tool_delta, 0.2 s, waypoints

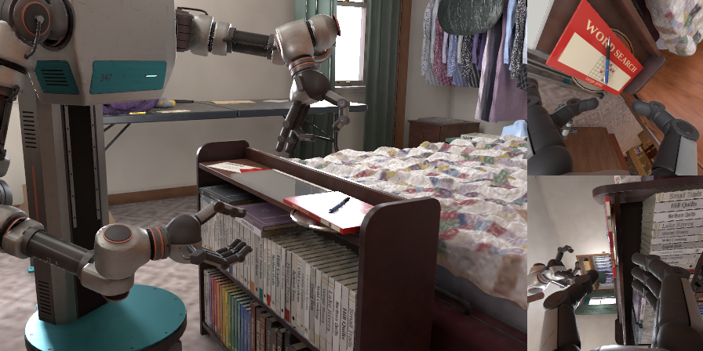R -48 324 979, 88 0 47, 0 100 0, 49, tips 0 -34 145, 23 33 147, 0 32 147, -23 33 147. L 134 158 1129, 29 88 -38, 82 -43 -38, 44, tips 0 32 129, 23 -102 129, 0 -30 130, -23 -102 129. Base. Camera 630, 0 21 98, 100 0 0

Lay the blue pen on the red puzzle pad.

R500500500500500500501t500500500i500501500m500500500r500500500 L500500497500500500501t500501500i500500500m500500500r500499500 B500500500
